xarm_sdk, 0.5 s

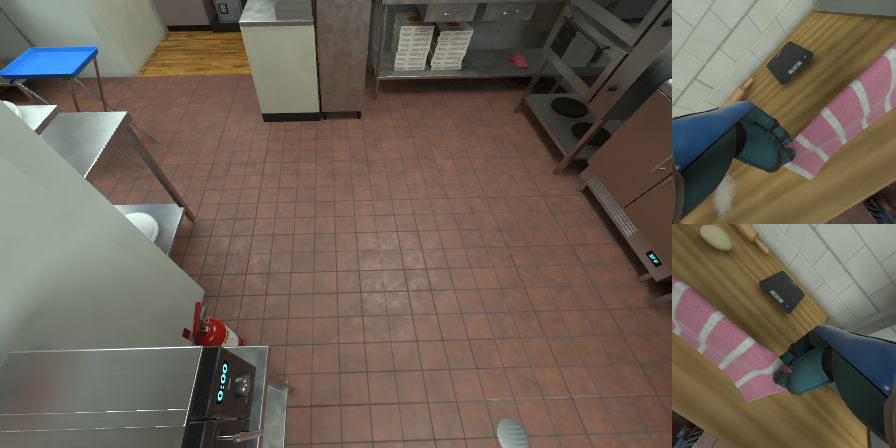R 497 -116 151, -15 0 -99, 99 1 -15, 0, tips 15 43 122, 21 55 125, 4 54 124. L 491 128 152, -16 0 -99, -99 -1 16, 0, tips 16 -42 122, 21 -56 124, 4 -56 124. Base. Camera -1513 673 838, 1 56 -83, 100 -3 -1
right.set_servo_cartesian([496.5, -115.5, 150.7, -171.2, 0.0, 90.7])
right.set_gripper_position(0)
right.move_thumb(14.9, 43.2, 122.2)
right.move_index(21.1, 54.9, 125.0)
right.move_middle(3.8, 53.5, 123.8)
left.set_servo_cartesian([491.5, 128.0, 151.5, 170.7, 0.0, -89.4])
left.set_gripper_position(0)
left.move_thumb(15.7, -42.0, 122.2)
left.move_index(21.0, -56.0, 124.4)
left.move_middle(4.3, -55.6, 123.9)
base.move(0.0, 0.0, 0.0)

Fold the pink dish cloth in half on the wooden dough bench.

right.set_servo_cartesian([489.0, -115.8, 151.0, -170.2, 0.0, 90.1])
right.move_thumb(17.0, 54.3, 118.0)
right.move_index(20.7, 44.0, 121.0)
right.move_middle(4.2, 51.6, 122.7)
left.set_servo_cartesian([488.2, 128.1, 151.6, 169.9, 0.0, -89.9])
left.move_thumb(16.5, -53.9, 117.3)
left.move_index(20.3, -46.1, 120.4)
left.move_middle(4.8, -52.9, 122.6)
base.move(-0.1, -0.2, 0.0)
